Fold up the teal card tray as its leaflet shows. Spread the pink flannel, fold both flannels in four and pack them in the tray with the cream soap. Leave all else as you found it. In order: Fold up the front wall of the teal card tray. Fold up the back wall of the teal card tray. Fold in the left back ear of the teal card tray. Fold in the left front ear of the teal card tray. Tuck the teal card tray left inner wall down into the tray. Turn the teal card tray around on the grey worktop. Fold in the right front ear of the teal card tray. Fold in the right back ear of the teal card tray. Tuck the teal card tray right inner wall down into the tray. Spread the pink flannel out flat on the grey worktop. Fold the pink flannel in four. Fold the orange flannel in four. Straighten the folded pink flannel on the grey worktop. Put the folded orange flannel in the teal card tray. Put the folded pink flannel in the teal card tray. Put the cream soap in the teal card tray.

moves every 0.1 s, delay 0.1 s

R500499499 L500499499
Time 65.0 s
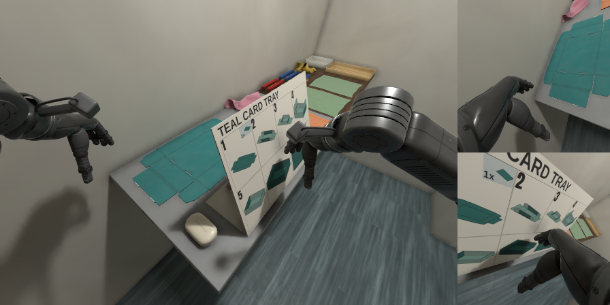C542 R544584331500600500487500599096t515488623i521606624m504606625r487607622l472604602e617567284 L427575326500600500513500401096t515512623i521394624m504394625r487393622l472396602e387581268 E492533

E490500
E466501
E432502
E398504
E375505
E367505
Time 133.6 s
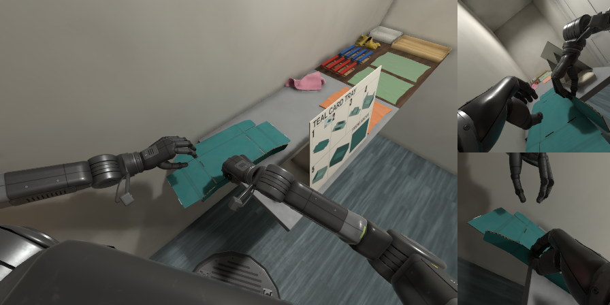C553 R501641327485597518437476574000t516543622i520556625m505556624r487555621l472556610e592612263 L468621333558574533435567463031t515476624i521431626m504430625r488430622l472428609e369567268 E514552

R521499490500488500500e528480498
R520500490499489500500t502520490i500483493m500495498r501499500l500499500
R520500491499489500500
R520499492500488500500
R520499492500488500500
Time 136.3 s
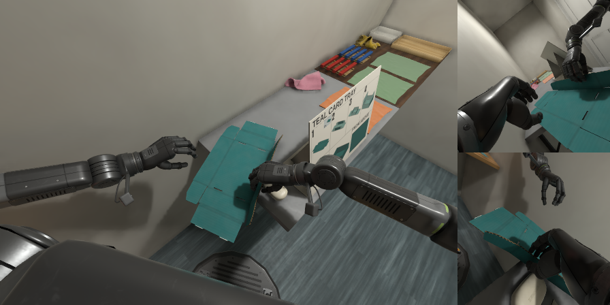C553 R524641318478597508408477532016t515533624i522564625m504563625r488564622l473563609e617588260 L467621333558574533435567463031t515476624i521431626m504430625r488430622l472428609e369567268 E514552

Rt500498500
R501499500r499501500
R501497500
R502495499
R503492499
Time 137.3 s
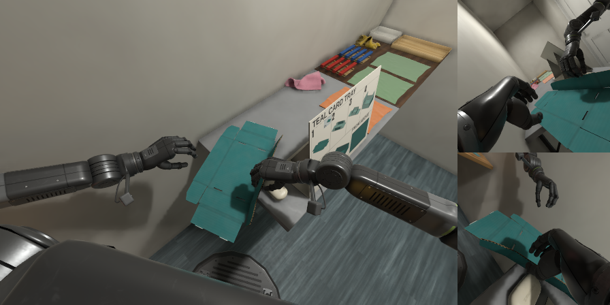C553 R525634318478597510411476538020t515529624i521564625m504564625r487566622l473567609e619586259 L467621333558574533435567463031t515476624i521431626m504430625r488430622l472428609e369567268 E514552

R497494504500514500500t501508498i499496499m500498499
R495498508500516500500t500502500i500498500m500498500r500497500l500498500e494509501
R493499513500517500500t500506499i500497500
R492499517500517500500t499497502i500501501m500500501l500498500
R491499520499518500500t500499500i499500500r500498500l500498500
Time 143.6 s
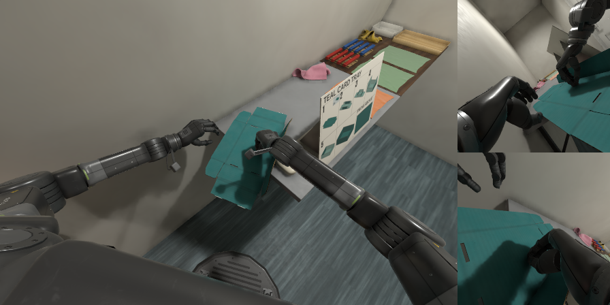C553 R530649366496598521481479596000t515543623i521552626m504550625r487551622l473553609e589605273 L483637371562567541444574464031t515476624i521431626m504430625r488430622l472428609e392596290 E514552

R501507499t504525487i499485493m501493496 L501523500
Rt504523488 L501521501500500500500
R501506500i497486494m500494497 L504519501
Rt503519490i495488495 L507516501
Rt503519490i495489495 L511510499500501499500
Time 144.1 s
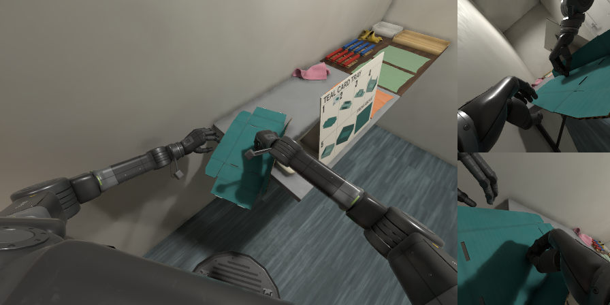C553 R530650366496598521481478596000t515549621i525549624m505550624r487551622l473553609e589606273 L484650371562567541444574464031t515476624i521431626m504430625r488430622l472428609e398602290 E514552

L513503497501503498500
Rt504520491i497487494 L513499495502504498500
L511496495502504498500
L506492497
Rt503512495i496493497m501496499 L503488499500502500500
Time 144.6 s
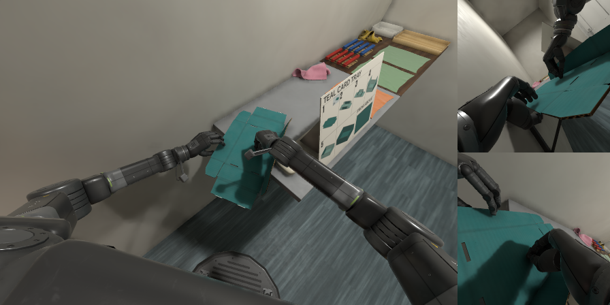C553 R529650366496598522481478596000t514550621i524548624m504550624r487551622l473553609e589606273 L489653370566564539444577468031t515476624i521431626m504430625r488430622l472428609e402605291 E514552

Rt501502498i496498499m500498500 L501484499
Rt500494501i497502501m500500501 L502483499500502500500
Rt500494501i499501501m499500501 L503483499t501498500
Ri500501501 L504483499500502500500t502496500
Rt500496501i501502501m499501501 L505483498500502500500t502495500
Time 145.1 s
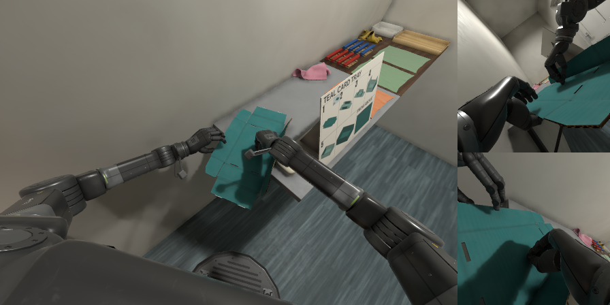C553 R530650366496598522481478596000t513548621i522549625m504550624r487551622l473553609e589606273 L490647369567564537444577469035t514480625i521431626m504430625r488430622l472428609e399602293 E514552

Rt500497500 L506485497500503500500t502494500
Rt500497500m500502501 L507486497t503492500
Rt500496500i501504501 L509486497499502500500t503491499
Ri502504501 L511487496499502500500t504490499
Rt499496501m499503502 L512488495500503500500
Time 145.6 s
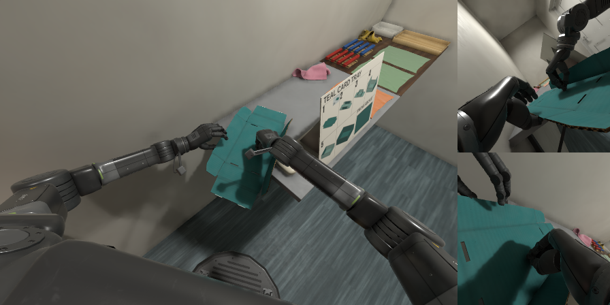C553 R530649367496597522481478596000t513546621i522547625m503550624r487551622l473553609e589605273 L492640368568564535443577471036t513481625i521431626m504430625r488430622l472428609e397598294 E514552

Rt499497501i502505502 L513490494500503500500t505489499
Ri502506502 L514490494t505488498
Rt499497500 L515491494500502500500
Rm499504502 L516492494500503499500t506487498
Rt498496500 L516495494500503499500t505488498
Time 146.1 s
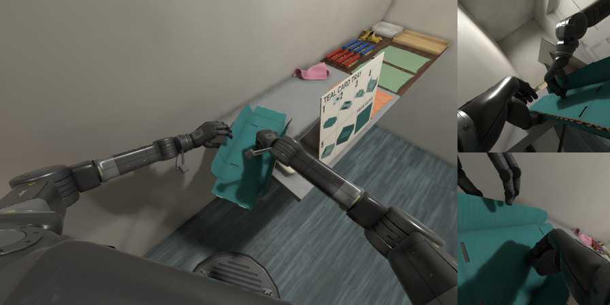C553 R530649367496598522481478596000t513546620i523547625m503549624r487551622l473553609e589606273 L497636366569565532441576473034t514479625i521431626m504430625r488430622l472428609e397597296 E514552

Ri502506502m499504503 L516497493
L516498493500502500500t505488497
Rm499505503 L517498493500503500500
L516500494
Ri500501500 L515503494499502499500
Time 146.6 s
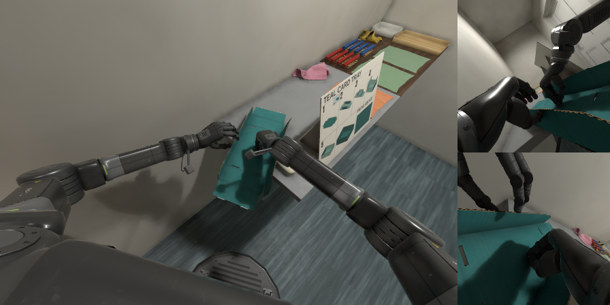C553 R530650366496598521481478596000t513544620i525552626m503548624r487551622l473553609e589606273 L503635363570565530440576476029t515474624i521431626m504430625r488430622l472428609e400597298 E514552

Ri499500500 L513504494t504494499
Ri498499500 L510504495
L507503496500500500500t503497500
Ri499498499 Lt503499501
Ri499499499 L503501498t503501501
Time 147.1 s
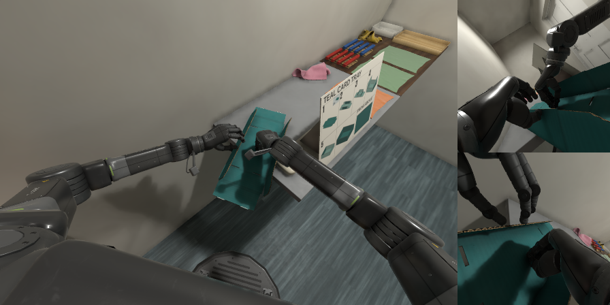C553 R530650366496598522481478596000t513543620i523551626m503549624r487551622l473553609e589606273 L507636362571564528440577477025t516470623i521431626m504430625r488430622l472428609e402599299 E514552

Lt503502501
Lt503503501
L503502498t503504501
L504502497t503505501
Rt500505499i500499499m499503502 L505503495t502506501
